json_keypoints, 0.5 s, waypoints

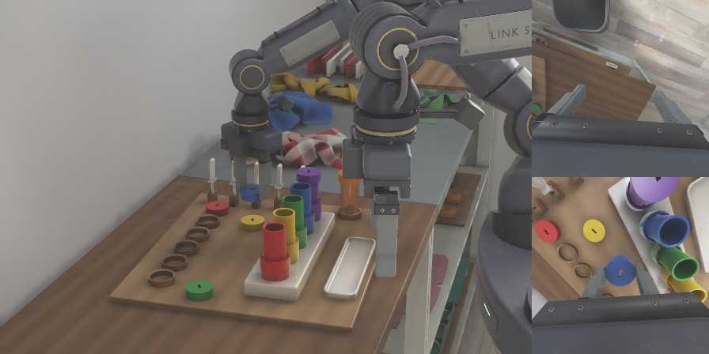R 563 -235 125, 0 0 -100, -80 60 0, 46. L 361 381 325, 0 0 -100, 0 100 0, 110. Base. Camera 415 1267 758, 8 -92 -37, -100 -7 -2
{"right": {"points": [563.1, -234.9, 245.0, 589.9, -254.3, 125.0, 536.9, -215.0, 125.0]}, "left": {"points": [361.1, 380.9, 444.9, 360.8, 445.8, 324.8, 360.9, 315.8, 325.0]}, "base": [0.0, 0.0, 0.000]}

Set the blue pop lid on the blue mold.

{"right": {"points": [519.1, -235.9, 288.6, 549.2, -241.9, 168.6, 489.5, -229.5, 168.5]}, "left": {"points": [360.8, 380.9, 445.0, 360.7, 445.8, 324.9, 360.7, 315.8, 325.0]}, "base": [0.1, 0.2, 0.001]}
